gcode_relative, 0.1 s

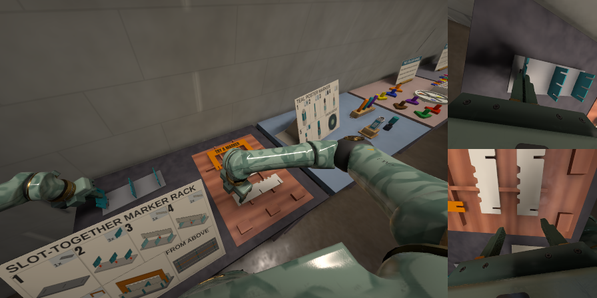R 385 -132 88, 9 -1 -100, -89 -46 -7, 74. L 521 396 62, 28 -16 -95, 29 -93 24, 2. Base. Camera 125 -21 629, 66 -18 -73, -26 -97 0

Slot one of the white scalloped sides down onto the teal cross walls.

T1 G91 G1 X-0.2 Y-4.4 Z-2.0 A-2.7 B0.0 C-2.9 S73.8
T2 G91 G1 X0.0 Y0.0 Z0.0 A0.0 B0.0 C0.0 S0.0
